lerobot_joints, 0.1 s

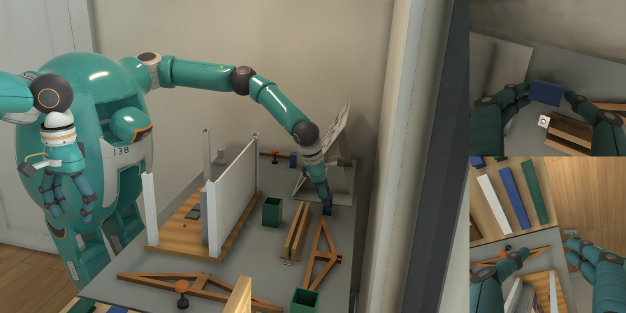R joints 85 103 -72 129 -75 82 45, 319 -350 208, 0 0 -100, -100 -1 0, 57, tips 0 -37 145, 12 37 146, -12 37 146. L joints 88 39 -99 53 -95 64 -27, 641 284 28, 22 25 -94, 43 -89 -14, 53, tips 0 36 145, 12 -35 147, -12 -34 146. Torso joints 487. Base. Camera 944 -795 584, -47 81 -35, 87 49 -1
{"right_j1.pos": 84.5, "right_j2.pos": 102.7, "right_j3.pos": -72.5, "right_j4.pos": 129.1, "right_j5.pos": -75.5, "right_j6.pos": 82.4, "right_j7.pos": 45.1, "right_grip.pos": 45, "right_thumb_x.pos": 0.0, "right_thumb_y.pos": -37.2, "right_thumb_z.pos": 145.0, "right_index_x.pos": 11.5, "right_index_y.pos": 36.8, "right_index_z.pos": 146.1, "right_middle_x.pos": -11.5, "right_middle_y.pos": 36.8, "right_middle_z.pos": 146.1, "left_j1.pos": 87.9, "left_j2.pos": 39.5, "left_j3.pos": -98.8, "left_j4.pos": 53.5, "left_j5.pos": -95.4, "left_j6.pos": 63.8, "left_j7.pos": -27.4, "left_grip.pos": 42, "left_thumb_x.pos": 0.0, "left_thumb_y.pos": 35.6, "left_thumb_z.pos": 145.3, "left_index_x.pos": 11.5, "left_index_y.pos": -34.7, "left_index_z.pos": 146.5, "left_middle_x.pos": -11.5, "left_middle_y.pos": -34.5, "left_middle_z.pos": 146.2, "t1.pos": 486.7, "forward.pos": 0.0, "left.pos": 0.0, "turn_left.pos": 0.0}

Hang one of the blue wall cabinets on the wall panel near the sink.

{"right_j1.pos": 84.5, "right_j2.pos": 102.7, "right_j3.pos": -72.5, "right_j4.pos": 129.2, "right_j5.pos": -75.5, "right_j6.pos": 82.4, "right_j7.pos": 45.1, "right_grip.pos": 45, "right_thumb_x.pos": 0.0, "right_thumb_y.pos": -36.7, "right_thumb_z.pos": 145.0, "right_index_x.pos": 11.5, "right_index_y.pos": 36.4, "right_index_z.pos": 146.1, "right_middle_x.pos": -11.5, "right_middle_y.pos": 36.4, "right_middle_z.pos": 146.1, "left_j1.pos": 88.0, "left_j2.pos": 39.5, "left_j3.pos": -98.8, "left_j4.pos": 53.5, "left_j5.pos": -95.4, "left_j6.pos": 63.8, "left_j7.pos": -27.3, "left_grip.pos": 34, "left_thumb_x.pos": 0.0, "left_thumb_y.pos": 30.6, "left_thumb_z.pos": 145.3, "left_index_x.pos": 11.5, "left_index_y.pos": -29.7, "left_index_z.pos": 146.5, "left_middle_x.pos": -11.5, "left_middle_y.pos": -29.5, "left_middle_z.pos": 146.2, "t1.pos": 486.7, "forward.pos": 0.0, "left.pos": 0.0, "turn_left.pos": 0.0}
